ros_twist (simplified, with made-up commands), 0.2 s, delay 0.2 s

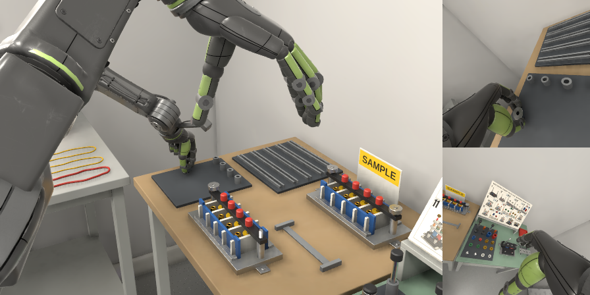R 424 -219 1335, 0 0 -100, 100 0 0, 96, tips 15 -12 123, 21 106 124, 4 106 125, -13 107 122, -28 104 102. L 353 551 878, 0 1 -100, -32 -95 -1, 22, tips 15 -28 125, 24 -65 125, 7 -65 126, -10 -41 60, -21 -40 55. Base. Camera 345 -737 1542, 7 90 -43, 99 -10 -3

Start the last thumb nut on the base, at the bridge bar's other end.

right_twist: {linear: {x: 0.000, y: 0.000, z: 0.000}, angular: {x: 0.00, y: 0.00, z: 0.00}}
right_gripper: {position: 0.096}
right_thumb: {thumb_x: 0.000, thumb_y: 0.000, thumb_z: 0.000}
right_index: {index_x: 0.000, index_y: 0.000, index_z: 0.000}
right_middle: {middle_x: 0.000, middle_y: 0.000, middle_z: 0.000}
right_ring: {ring_x: 0.000, ring_y: 0.000, ring_z: 0.000}
right_little: {little_x: 0.000, little_y: 0.000, little_z: 0.000}
left_twist: {linear: {x: 0.016, y: -0.050, z: 0.144}, angular: {x: 0.00, y: 0.00, z: 0.00}}
left_gripper: {position: 0.007}
left_thumb: {thumb_x: 0.000, thumb_y: 0.000, thumb_z: 0.000}
left_index: {index_x: 0.000, index_y: 0.000, index_z: 0.000}
left_middle: {middle_x: 0.000, middle_y: 0.000, middle_z: 0.000}
left_ring: {ring_x: 0.000, ring_y: 0.000, ring_z: 0.000}
left_little: {little_x: 0.000, little_y: 0.000, little_z: 0.000}
cmd_vel: {linear: {x: 0.000, y: 0.000}, angular: {z: 0.00}}
